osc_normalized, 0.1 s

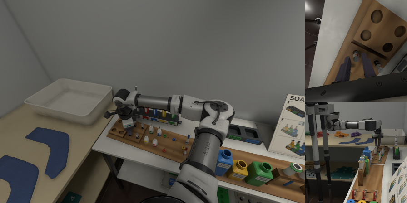R 641 221 863, 1 0 -100, 85 52 0, 27. Base. Camera 253 16 1427, 75 15 -65, 19 -98 0

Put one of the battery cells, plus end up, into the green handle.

[0.000, 0.000, 0.000, 0.000, 0.000, 0.000, 1.00, 0.000, 0.000, 0.000]
